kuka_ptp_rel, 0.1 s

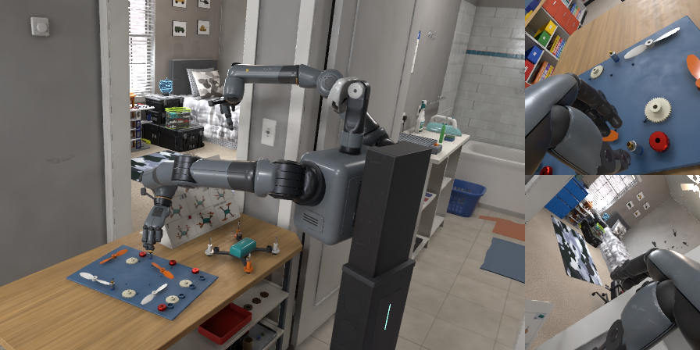R joints 142 21 -133 58 -75 70 -110, 686 -26 470, 24 -36 -90, 86 -36 37, 96, tips 17 -13 122, 29 106 123, 6 107 125, -18 107 121. L joints 75 52 -96 53 -94 97 -32, 571 370 69, 1 1 -100, 67 -74 0, 26, tips 17 -25 124, 25 -68 125, 6 -68 124, -13 -40 67. Torso joints 633. Base. Camera -689 1024 828, 70 -64 -32, -65 -75 8

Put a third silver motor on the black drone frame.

R: PTP_REL {A1 -0.07, A2 -0.04, A3 0.00, A4 -0.12, A5 0.01, A6 0.00, A7 -0.05}
L: PTP_REL {A1 -0.07, A2 -0.04, A3 -0.01, A4 -0.06, A5 -0.01, A6 -0.06, A7 -0.01}
